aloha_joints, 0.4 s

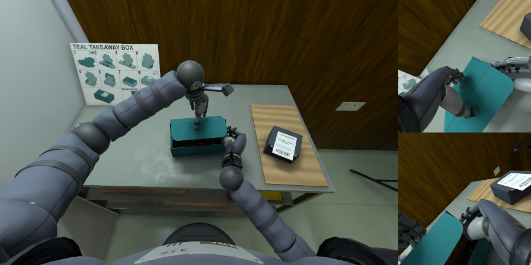R joints -4 14 -37 116 -54 -61 140, 509 -106 917, 84 41 -34, 44 -90 0, 1, tips 17 38 124, 23 55 126, 3 53 125, -12 49 120, -28 51 110. L joints 60 14 -61 94 45 -98 47, 524 -3 967, -28 8 -96, -92 26 30, 80, tips 15 1 124, 21 -94 125, 4 -94 125, -12 -94 121, -28 -96 107. Torso joints 735. Base. Head 0 54. Camera 123 1 1437, 59 0 -81, 0 -100 0
[1.052, 0.238, -1.057, 1.636, 0.788, -1.708, 0.825, 0.83, 0.015, 0.001, 0.124, 0.021, -0.094, 0.125, 0.004, -0.094, 0.125, -0.012, -0.094, 0.121, -0.028, -0.096, 0.107, -0.075, 0.242, -0.651, 2.031, -0.937, -1.061, 2.452, 0.01, 0.017, 0.038, 0.124, 0.023, 0.055, 0.126, 0.003, 0.053, 0.125, -0.012, 0.049, 0.120, -0.028, 0.051, 0.110, 0.735, 0.000, 0.000, 0.000, 0.000, 0.943]

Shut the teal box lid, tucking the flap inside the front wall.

[1.048, 0.238, -1.059, 1.629, 0.782, -1.698, 0.820, 0.82, 0.015, 0.001, 0.124, 0.021, -0.094, 0.125, 0.004, -0.094, 0.125, -0.012, -0.094, 0.121, -0.028, -0.096, 0.107, -0.075, 0.242, -0.650, 2.030, -0.935, -1.060, 2.454, 0.25, 0.016, 0.023, 0.124, 0.022, 0.069, 0.125, 0.003, 0.069, 0.125, -0.012, 0.069, 0.121, -0.029, 0.071, 0.110, 0.735, 0.000, 0.000, 0.000, 0.000, 0.943]
